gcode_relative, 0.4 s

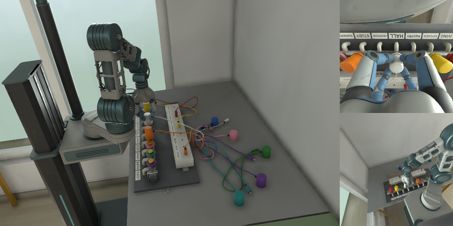R 275 98 95, 0 0 -100, 73 68 0, 32, tips 0 -24 156, 25 0 157, 0 27 157, -26 0 157. Base. Camera 291 -1046 782, 7 85 -52, 98 -14 -10

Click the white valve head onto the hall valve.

G91 G1 X19.3 Y-0.5 Z45.3 A0.7 B-0.8 C-6.6 S46.8
M100 (thumb) 0.0 -8.5 1.2
M100 (index) 6.9 0.0 0.3
M100 (middle) 0.0 4.2 1.2
M100 (ring) -5.1 0.0 0.2
